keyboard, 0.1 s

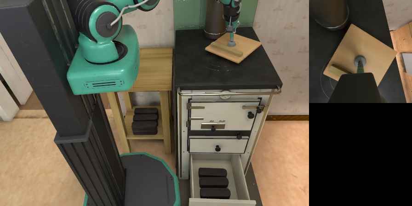R 347 610 1065, 20 95 25, 96 -15 -24, 0. Camera 1493, -6 68 74, 100 8 0

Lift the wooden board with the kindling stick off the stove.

> a2 r4 s18 e2
